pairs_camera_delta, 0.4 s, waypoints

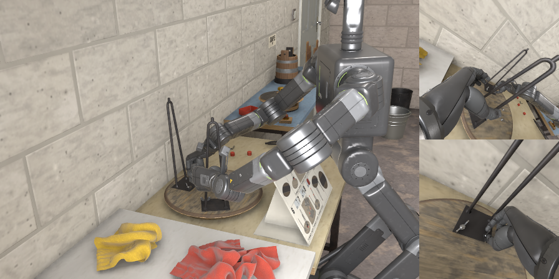R -59 153 1716, -2 96 29, -81 -18 55, 0, tips 5 38 121, 17 58 124, 6 44 66, -10 40 59, -21 40 53. L 2 93 1390, 24 -14 96, 97 1 -24, 80, tips 15 1 124, 21 -94 125, 4 -94 126, -13 -95 122, -27 -95 107. Base. Camera 818, -4 -93 -37

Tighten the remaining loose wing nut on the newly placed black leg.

R: position x=+3 y=-1 z=+1 rotation rx=-1.0 ry=+12.0 rz=+6.3 grip=+5 thumb thumb_x=+10 thumb_y=-6 thumb_z=+3 index index_x=-2 index_y=+4 index_z=+1 middle middle_x=+0 middle_y=+0 middle_z=+4 ring ring_x=+0 ring_y=+1 ring_z=+3 little little_x=+1 little_y=+0 little_z=+3 | L: position x=+0 y=+0 z=+0 grip=-1 thumb thumb_x=+0 thumb_y=+0 thumb_z=+0 index index_x=+0 index_y=+1 index_z=+0 middle middle_x=+0 middle_y=+0 middle_z=+0 ring ring_x=+0 ring_y=+0 ring_z=+0 little little_x=+0 little_y=+0 little_z=+0 | base forward=+0 left=+0 turn_left=+0.0
